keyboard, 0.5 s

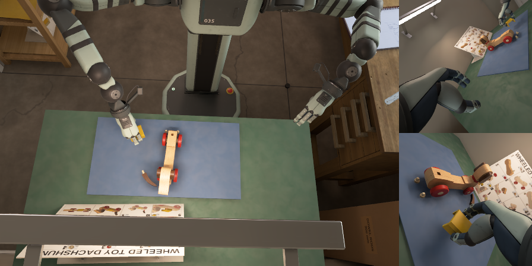R -172 997 333, 2 100 4, 38 3 -92, 39, tips 13 12 105, 20 64 105, 5 64 105, -8 34 49. L 403 881 365, -23 94 -24, 61 33 72, 42, tips 13 -12 105, 20 -67 105, 6 -66 105, -8 -34 56. Base. Camera 1065, 6 95 32, 100 -6 0

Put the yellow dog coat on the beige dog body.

R> d57 r24 s33 i2 q29 l2 x15 ring 0 1 -2 L> x1
